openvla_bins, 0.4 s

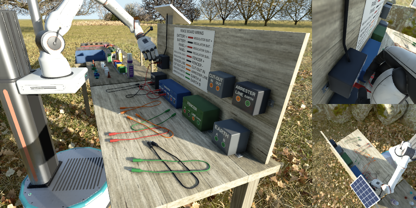R -4 -312 1386, 29 79 54, 40 41 -82, 8, tips 24 45 155, 25 88 157, 9 62 105, -14 57 93, -30 56 84. Base. Camera 495, 0 -91 -42

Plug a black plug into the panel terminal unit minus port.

85 127 102 118 89 100 16 128 128 128 128 128 128 128 128 128 128 128 129 128 128 128 128 128 128
